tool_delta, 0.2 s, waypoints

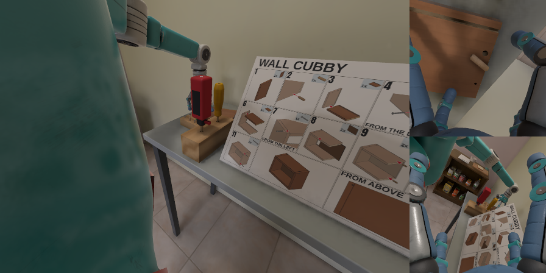R 276 -116 -36, -81 7 59, 58 24 78, 126, tips 0 -73 123, 72 0 123, 0 72 123, -72 0 123. L -22 251 666, 0 100 1, -81 0 -58, 92, tips 0 55 123, 93 0 112, 0 -51 123, -93 0 112. Base. Head 60 33. Camera 296, 0 54 84, 100 0 0

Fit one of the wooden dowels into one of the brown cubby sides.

R500500500 L500500500500500500484t500493500i503500497m500512496r497500497 E499500
